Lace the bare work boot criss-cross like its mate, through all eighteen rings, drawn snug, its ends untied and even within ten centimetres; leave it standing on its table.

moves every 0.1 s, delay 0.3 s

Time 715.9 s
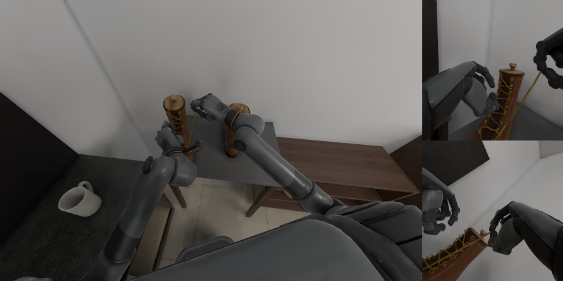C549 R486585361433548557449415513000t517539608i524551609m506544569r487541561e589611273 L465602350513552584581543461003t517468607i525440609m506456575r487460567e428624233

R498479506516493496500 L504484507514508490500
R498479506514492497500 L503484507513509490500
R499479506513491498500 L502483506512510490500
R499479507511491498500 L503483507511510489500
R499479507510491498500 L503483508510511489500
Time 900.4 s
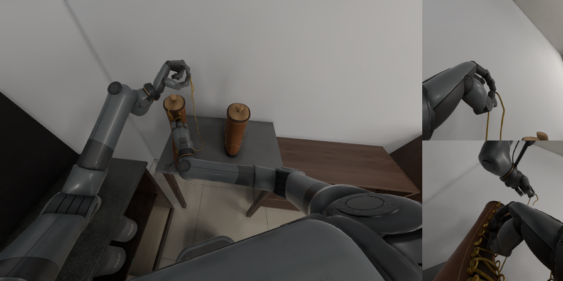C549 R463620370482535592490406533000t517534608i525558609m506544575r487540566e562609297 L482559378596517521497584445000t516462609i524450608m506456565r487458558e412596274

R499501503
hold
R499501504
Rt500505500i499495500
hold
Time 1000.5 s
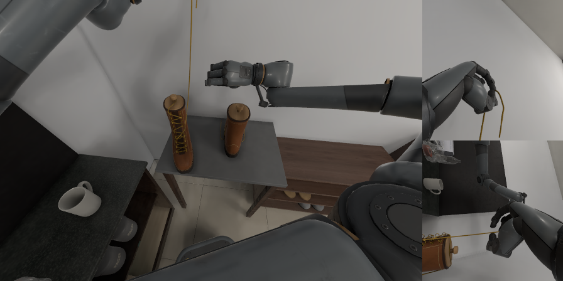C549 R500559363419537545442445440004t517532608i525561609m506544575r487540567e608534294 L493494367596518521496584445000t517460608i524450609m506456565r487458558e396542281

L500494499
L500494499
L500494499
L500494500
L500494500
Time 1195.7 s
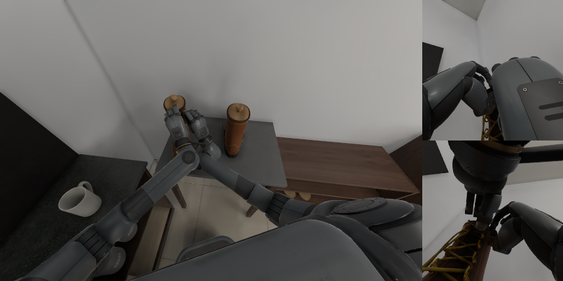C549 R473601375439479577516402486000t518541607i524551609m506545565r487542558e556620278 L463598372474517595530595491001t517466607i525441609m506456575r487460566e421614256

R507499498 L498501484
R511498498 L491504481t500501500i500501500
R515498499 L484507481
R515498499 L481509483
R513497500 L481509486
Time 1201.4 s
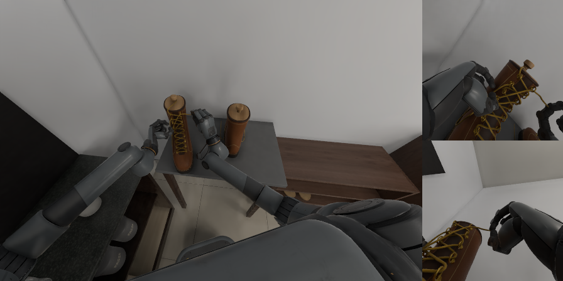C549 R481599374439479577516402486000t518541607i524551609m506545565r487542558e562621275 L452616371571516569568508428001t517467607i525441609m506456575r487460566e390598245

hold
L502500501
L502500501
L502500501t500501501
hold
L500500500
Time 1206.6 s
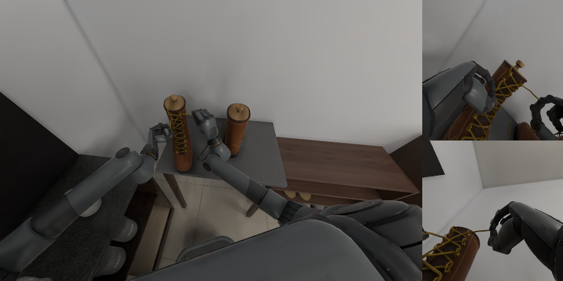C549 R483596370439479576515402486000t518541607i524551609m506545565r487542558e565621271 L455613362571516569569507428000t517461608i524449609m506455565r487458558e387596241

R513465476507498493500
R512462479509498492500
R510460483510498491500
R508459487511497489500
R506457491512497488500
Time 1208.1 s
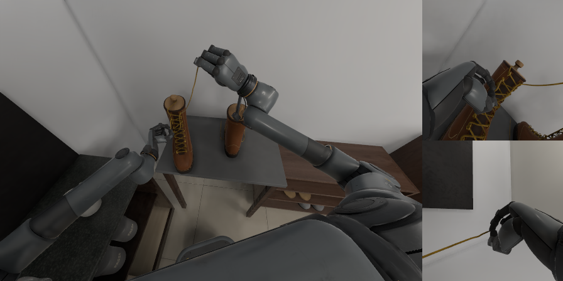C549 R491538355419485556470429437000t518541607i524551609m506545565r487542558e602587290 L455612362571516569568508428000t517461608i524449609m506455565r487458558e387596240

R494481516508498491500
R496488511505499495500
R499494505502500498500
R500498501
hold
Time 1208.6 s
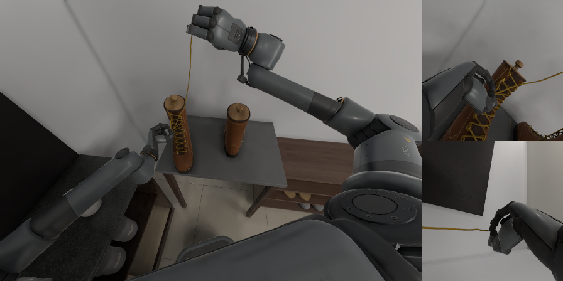C549 R488523366414493550460451423000t518541607i524551609m506545565r487542558e600562305 L455612362571516569569508428000t517460608i524449609m506455565r487458558e387596240

hold
hold
hold
R500499500
R500497500500500499500
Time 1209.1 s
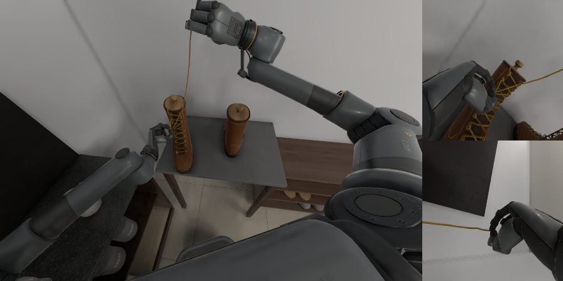C549 R487522367413493550459453422000t518541607i524551609m506545565r487542558e599561306 L455612362571516569568508427000t517461608i524449609m506455565r487458558e387596241

R500496500
R500496500
R500496500
R500496499
R499496499
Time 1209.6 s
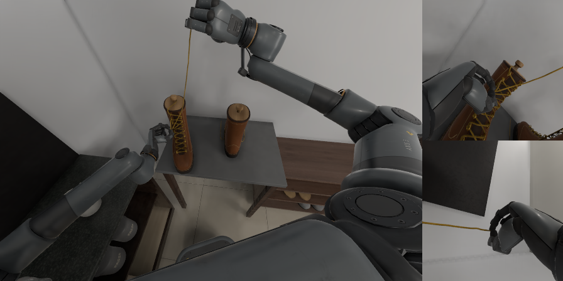C549 R487521367413494550458453422000t518541607i524551609m506545565r487542558e599560307 L455612362571516569568508427000t517461608i524449609m506455565r487458558e387596240

R499496499500499500500
R500501500500500500500
hold
hold
hold
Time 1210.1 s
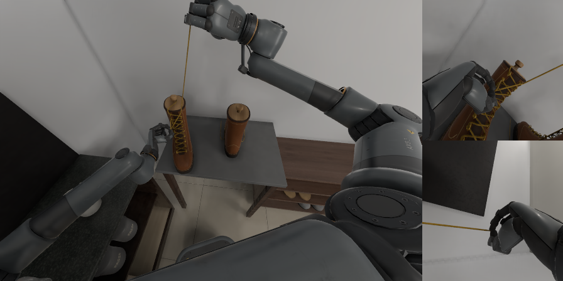C549 R487519367413494549459453422000t518541607i524551609m506545565r487542558e599559307 L455612362571516569568508427000t517460608i524449609m506455565r487458558e387596241

hold
hold
hold
hold
hold
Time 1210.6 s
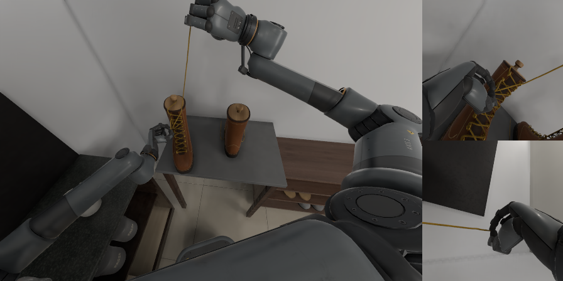C549 R487520367413494550458453422000t518541607i524551609m506545565r487542558e599559307 L455612362571516569568508427000t517460608i524449609m506455565r487458558e387596240

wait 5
R498498499499499499500 L500497499500499500500
R497496499 L500494498501497500500
R498495499500499499500 L501489498501495500500
R498496499500499499500 L502485497501493500500
R499494499 L502483498502492500500
R500492500499500499500 L503484500502492500500
R500490500 L503483503502493500500
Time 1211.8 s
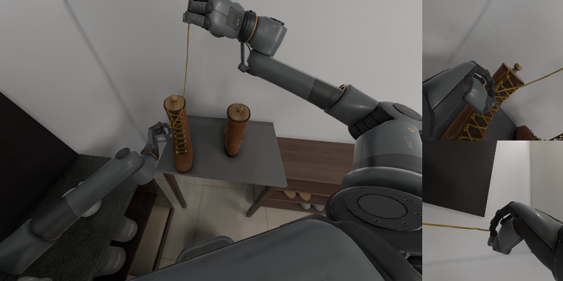C549 R486518367413496548459453422000t518541607i524551609m506545565r487542558e598558308 L455609361567515573572508431000t517460608i524449609m506455565r487458558e388597240

R500490500 L503484506502493500500
R500491500500500499500 L504485508502493500500
R500492500 L505487509502493500500
R500490500 L508491509501493500500t501498499i500502498m500501502r500500502
R500487500500500499500 L511495508501493500500t501503499i501495499m500500505r500501505
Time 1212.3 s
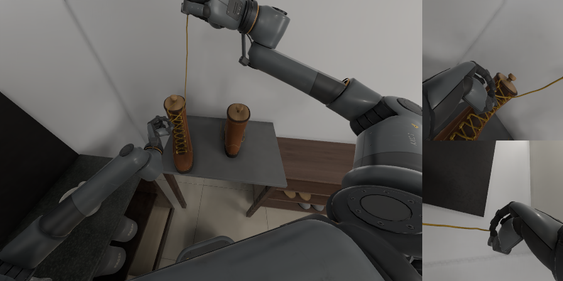C549 R486514367412498548458453422000t518541607i524551609m506545565r487542558e598555308 L456600363556513582581510443000t517460608i524449609m506455565r487458558e391600243

R500489500 L510499507501494500500t501507500i501491500m500500506r500501505
R500493500 L509500505501495500500t501507500i501491500m500500506r500500506
R500496499 Lm500500505r500501505
L501500499i500498500m500501504
R500496499 L498500492
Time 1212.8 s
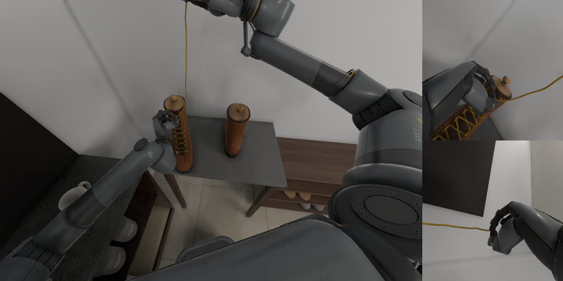C549 R486508367412499548458454422000t518541607i524551609m506545565r487542558e597551309 L460597368546511588588512453000t517464607i525443609m506456570r487459563e399604250

R500492500 L496499486m500500501
R500486500500500499500 L491499480
R500483499 L487500477
R499486499499500499500 L485500477
R499490500 L485500480
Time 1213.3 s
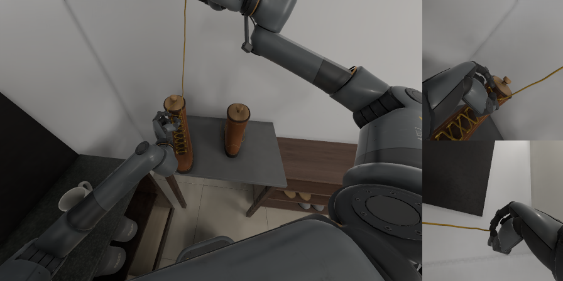C549 R486505367412499548458454422000t518541607i524551609m506545565r487542558e597550309 L460597364544510589588512455003t517468608i525440609m506456575r487460567e400606248

L489500487
L494500493
L498501497
hold
R500499499
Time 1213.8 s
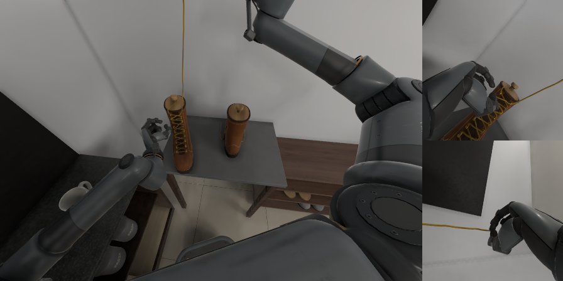C549 R486500367412501548457454422000t518541607i524551609m506545565r487542558e596546311 L453597354545510589588512454003t517468608i525440609m506456575r487460567e393603238

hold
hold
R500500500
hold
hold
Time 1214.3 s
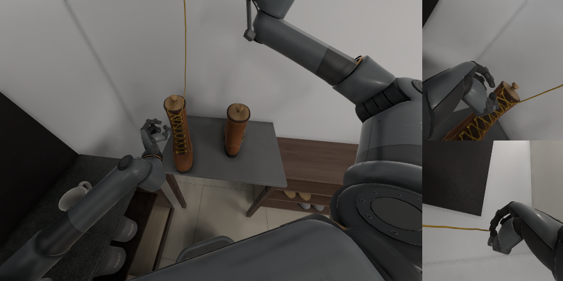C549 R486500367412501548457454422000t518541607i524551609m506545565r487542558e595546310 L453597353545510589588512454003t517468608i525440609m506456575r487460567e392603236

hold
hold
hold
hold
hold
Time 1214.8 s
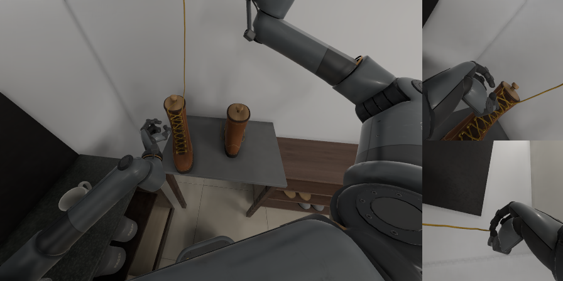C549 R486500367412501548457454422000t518541607i524551609m506545565r487542558e595546310 L453597353545510589588512454003t517468608i525440609m506456575r487460567e392603236

hold
R500498500
R500497500
R500496499
R500497499500500499500
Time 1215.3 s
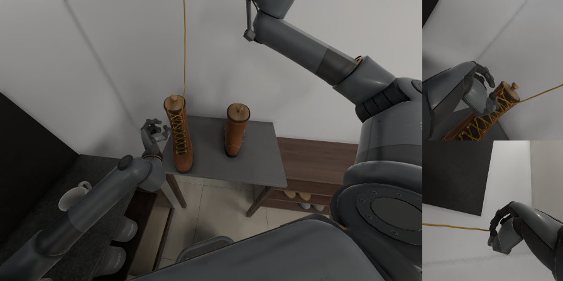C549 R486500367412501548457454422000t518541607i524551609m506545565r487542558e595546310 L453597353545510589588512454003t517468608i525440609m506456575r487460567e392603236

R500496500
R500496500
R500496500
R500496500
R500496499
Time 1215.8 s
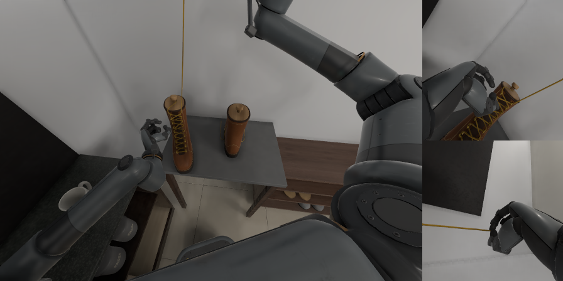C549 R486498367412501548457454422000t518541607i524551609m506545565r487542558e595544311 L453597353545510589588512454003t517468608i525440609m506456575r487460567e392603236

R500496499
R501496500
R501495500
R500495499
R500501499
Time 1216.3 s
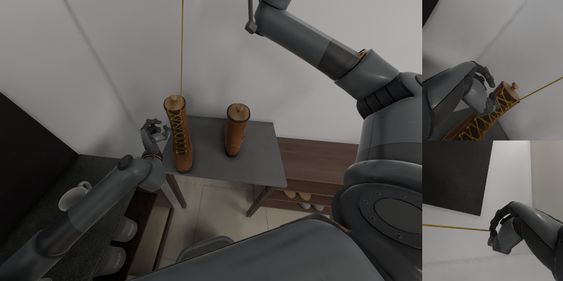C549 R486496367412501548457454422000t518541607i524551609m506545565r487542558e595543311 L453597353545510589588512454003t517468608i525440609m506456575r487460567e392603236

R501502499
hold
hold
hold
hold
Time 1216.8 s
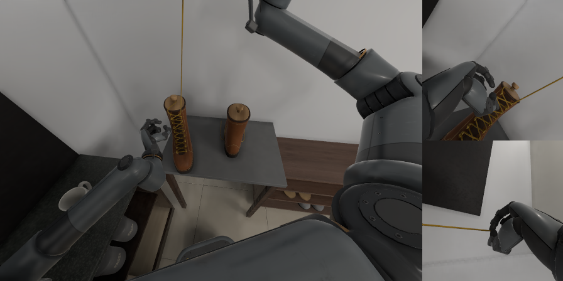C549 R486496367412501548457454422000t518541607i524551609m506545565r487542558e594543311 L453597353545510589588512454003t517468608i525440609m506456575r487460567e392603236

hold
R500499499
R500498499
R500498500
R500498500
R500497499
hold
R501497499
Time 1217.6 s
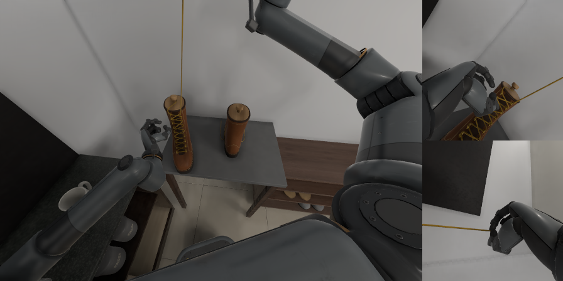C549 R486495367412501548457454422000t518541607i524551609m506545565r487542558e594543311 L453597353545510589588512454003t517468608i525440609m506456575r487460567e392603236

R501496499500500499500
hold
R501497498
R501499499
hold
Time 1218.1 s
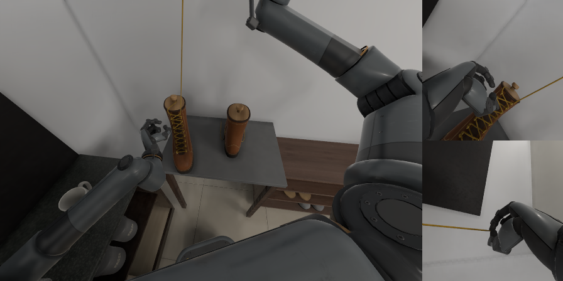C550 R486494367412502548456454422000t518540607i524550609m506545565r487542558e594542311 L453597353545510589588512454003t517468608i525440609m506456575r487460567e392603236

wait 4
R502506498500501499500
R503514497499502499500
R505526497497504497500
R507535498496506496500
R508541498495506496500
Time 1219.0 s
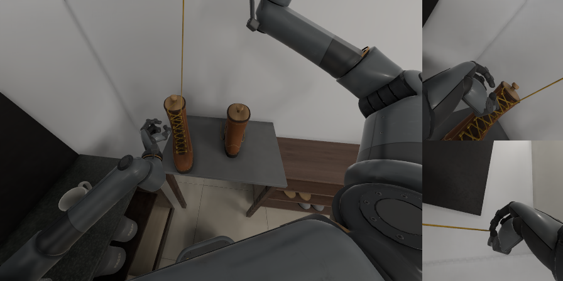C549 R486496367413503549455455423000t518541607i524550609m506545565r487542558e595542310 L453597353545510589588512454003t517468608i525440609m506456575r487460567e392603236

R508543497495506496500 L500499501501501501500
R507544496495507495500 L500497503504504504500
R507544496495507495500 L500495506506507506500
R507543497495507495500 L500493508508509508500
R507543498495507495500 L499492509509511510500
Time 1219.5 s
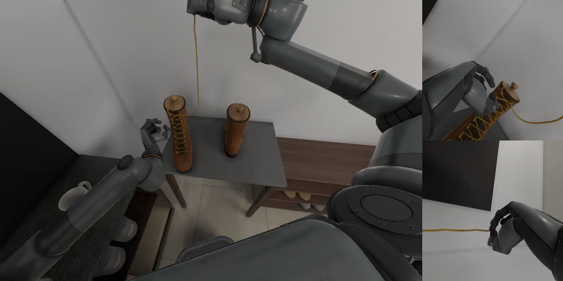C549 R490517366419513558444452433000t518541607i524550609m506545565r487542558e604548302 L453597354546510588587514453003t517468608i525440609m506456575r487460567e392603236

R507543497495507495500 L500492509509512511500
R507544497495507495500 L500492509509512512500
R506544497495507495500 L500491509509511512500
R504543496495507495500 L500491510509511512500
R500543495495507495500 L499490511508511513500
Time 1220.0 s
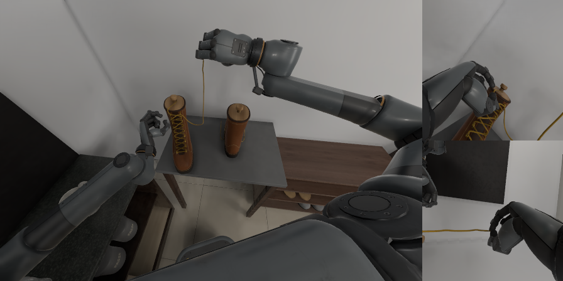C549 R494541364430526566431452446000t518541607i524550609m506545565r487542558e611553293 L454592358561506579573536442003t517468608i525440609m506456575r487460567e388598237

R498544495495507495500 L499490510507511513500
R497544494495507496500 L500490510507511513500
R496543494495507496500 L501490509506511514500
R496539495495507496500 L503490509505510513500e516519504
R497535496496506496500 L502490509504508512500e541544500
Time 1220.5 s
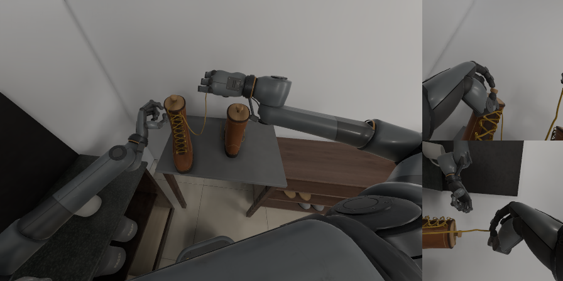C549 R495566362442538572421454460000t518541607i524550609m506545565r487542558e614561287 L454587363574511566547561436003t517468608i525440609m506456575r487460567e386595240

R497536495496506496500 L499493508504508512500e547543504
R497539495495507495500 L498493508504508514500e528518513
R495543495495507495500 L500489508505510515500e506497521
R493543496495507495500 L500489510504510516500
R492542497495507496500e486533495 L501490510503509516500
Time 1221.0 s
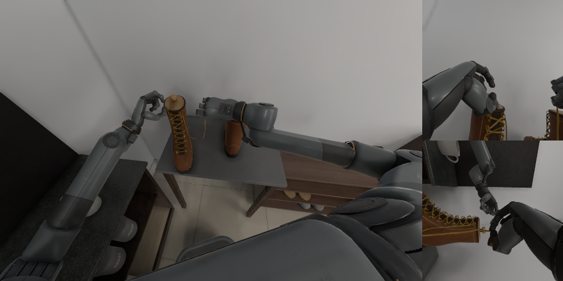C549 R494588359454548575413457474000t518541607i524550609m506545565r487542558e612573285 L455583368581525554519575436003t517468608i525440609m506456575r487460567e400608242

R491537497496506496500e485531495 L502490509503508516500
R492530497497505497500 L502490509502508517500
R495518499498503498500 L502491510502508518500
R497509499i500497498 L502493511501508518500
Rt500499499i500502499m500499504r500499503 L503495512501507517500
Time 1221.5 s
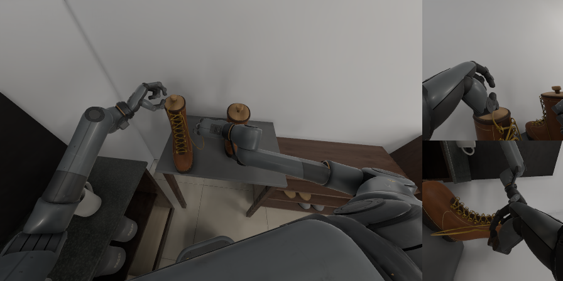C549 R490610357468558575408463489000t518541607i524550609m506545565r487542558e606589283 L456578373578546542485580441003t517468608i525440609m506456575r487460567e400602254

Rt500493500i501508500m500499508r500498506 L504497513501506518500
Rt500491500i501510500m500499508r500498507 L503498513500505518500
Rt500491501i501509501m500500506r500500506 L503499512499505518500
R501498499t500495501r500500503 L504500512499505518500
R501493497t500499500i500502500 L504499513499504519500
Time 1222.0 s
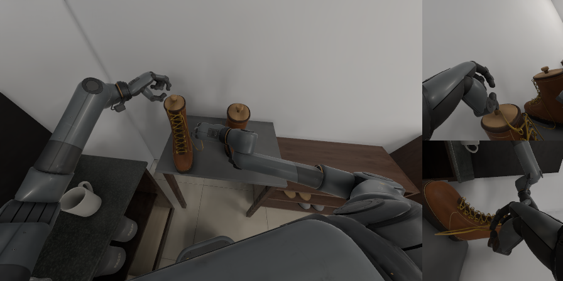C549 R489614357470559575407464491000t517537607i525555608m506544570r487540562e603593282 L457576379564569534452570447003t517468608i525440609m506456575r487460567e397589268

R503487494 L504499513498503519500
R504479492i500499500 L504499513498502519500
R505472491 L505499513498501519500
R506467493 L505499513498501519500
R508463498 L505500513497500519500
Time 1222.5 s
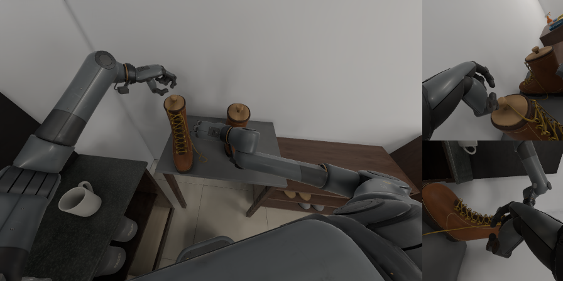C549 R490610355470559575407464491005t517531607i525562609m506544575r487540566e605591282 L458577386539588527427547451003t517468608i525440609m506456575r487460567e400575280

R509461503 L504501513497499518500
R510460507 L504503512497499517500
R509464509 L503507511498499514500
R506471507 L502512509499499510500
R504481504 L500516507499500506500
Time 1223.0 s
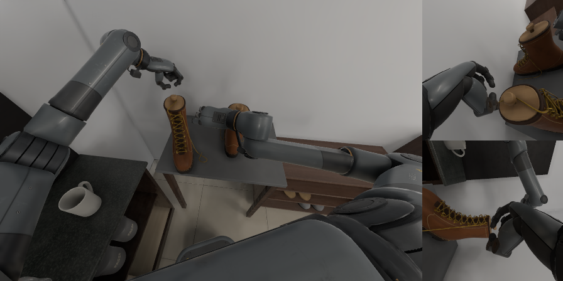C549 R494591354470559575407464491004t517532607i525561609m506544575r487540566e611576285 L459578393506597522415517450003t517468608i525440609m506456575r487460567e409561290

R502491502 L499515505
R500497501 L499511502
hold
L500501500
L500500500
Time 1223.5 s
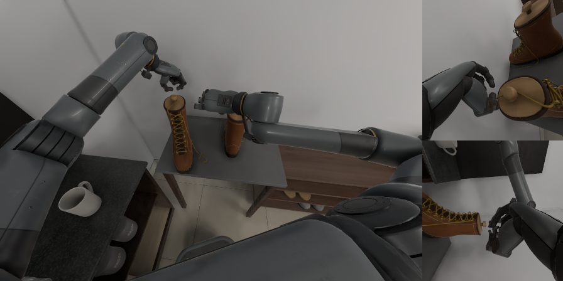C549 R497580357470560574407464491004t517532607i525561609m506544575r487540566e614562287 L460585397494598520414505449003t517468608i525440609m506456575r487460567e417557294

hold
hold
L499501501498497499500t500499499i500502499
L499502502497494498500t500496498i500504498m500500497r500500498
L499504503494491497500t500499499i500501499m500500499r500500499
L498506504492489496500t500500501i500499501m500500501r500499500
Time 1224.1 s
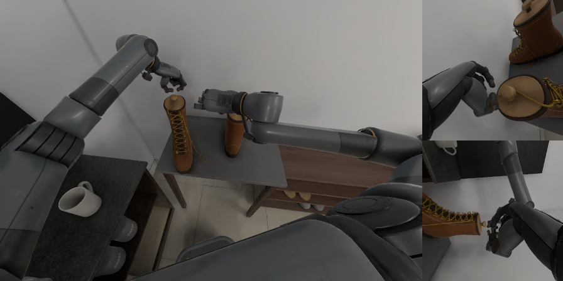C549 R497580357470559575407464491004t517532607i525561609m506544575r487540566e614562287 L459585397494598520414505449003t517468608i525440609m506456575r487460567e417558294

L498507505491488496500m500500502r500500501
L499508504492488496500i500499501m500500501
L499509503495491497500
L499510502497495498500
L499507501
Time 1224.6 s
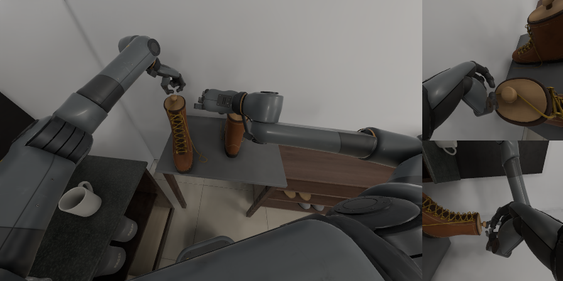C549 R497580357470559575407464491004t517532607i525561609m506544575r487540566e614562287 L459589399498600505426502433002t517467608i525441609m506456575r487460567e422556296

L499504500
hold
hold
hold
L500501500
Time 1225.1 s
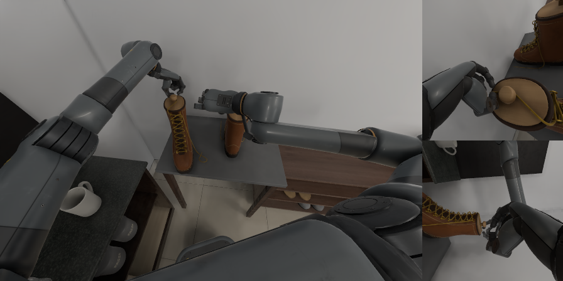C549 R497580357470559575407464491004t517532607i525561609m506544575r487540566e614562287 L458592399500600501431501428002t517467608i525441609m506456575r487460567e424557297

L500502500e498497500
L501502499
L500502500
L500502500
L500502500
L500503500
hold
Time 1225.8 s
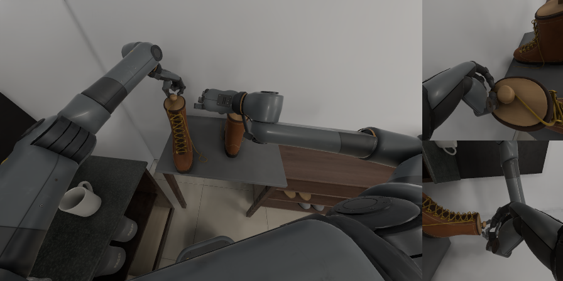C549 R497579357470559575407464491004t517532607i525561609m506544575r487540566e614562287 L459593399500600501431501428002t517467608i525441609m506456575r487460567e424557296

L500500500
hold
hold
hold
hold
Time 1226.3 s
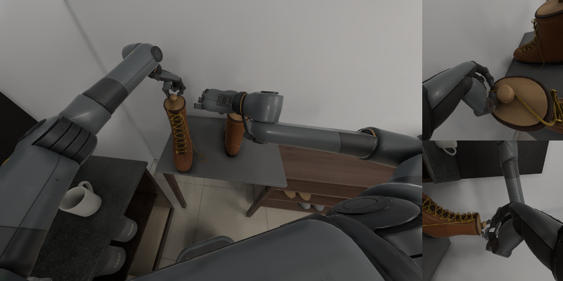C549 R497579357470559575407464491004t517532607i525561609m506544575r487540566e614562287 L458594399500600501431501428002t517467607i525441609m506456575r487460567e424557297

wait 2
Lt499500500
L500501500
hold
Lt500496500i500504500
L500502500t500495500i499505500
hold
Lt500497500i499505500
Lt500497500i499505500
hold
Lt500497500i499504499
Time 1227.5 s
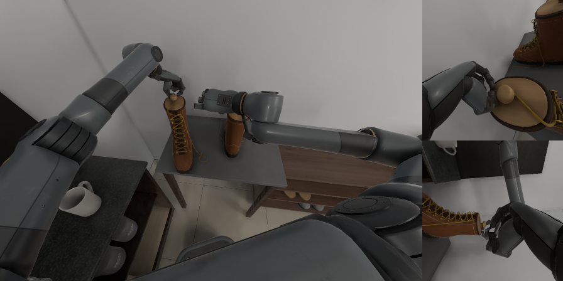C549 R497579357470559575407464491004t517532607i525561609m506544575r487540566e614562287 L459594399500600501431501428000t517462607i525445609m506456575r487460567e424557297

Lt500496500i499505499
L499502500
L499502500t501499499i500502499
L499502500t501496498i500504497m500500498r500500498
Li499505496m500500497r500500497
Lt501495498
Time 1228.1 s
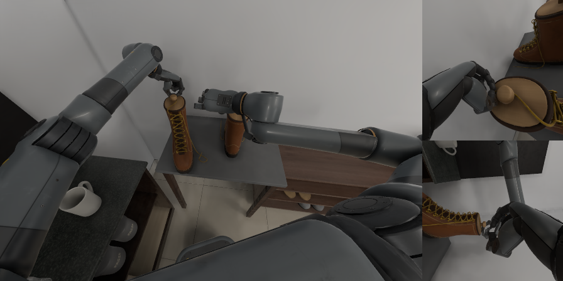C549 R497579357470559575407464491004t517532607i525561609m506544575r487540566e614562287 L459594399500600501431501428000t517460608i524449610m506456575r487460567e424557297

Lm500500497r500500497
Lm500500497r500500497
Lm500500497
Lm500500497r500500497
Lm500500497
Lm500500497r500499498
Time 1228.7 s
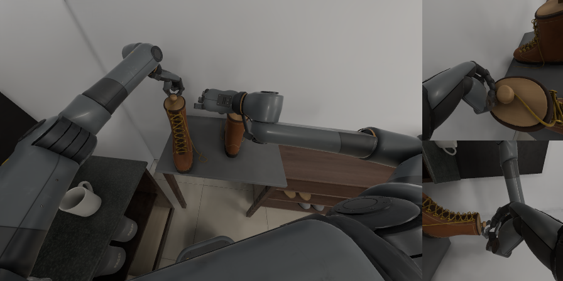C549 R497579357470559575407464491004t517532607i525561609m506544575r487540566e614562287 L459594399500600501431501428000t517460608i524449609m506456571r487460563e423557297

L499501500m500500497r500499498
L499500500
L499498500r500499499
L499496500
L500494500
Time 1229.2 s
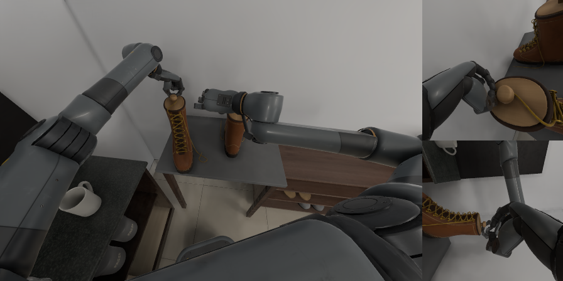C549 R497579357470559575407464491004t517532607i525561609m506544575r487540566e614562287 L459594399500600501431501428000t517460608i524449609m506456566r487459559e423557297

hold
L500497500
L500499500
hold
hold
